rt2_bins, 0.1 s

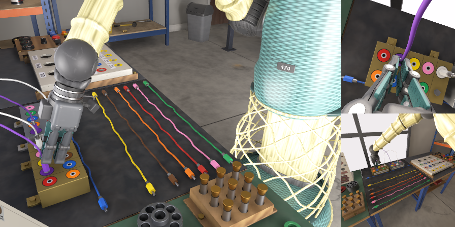R 939 -241 92, 36 -13 -93, -36 -93 -1, 8. Base. Camera 1183 324 531, -66 -56 -51, -65 76 0

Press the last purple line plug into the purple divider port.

0 128 128 127 128 128 128 255 128 128 128
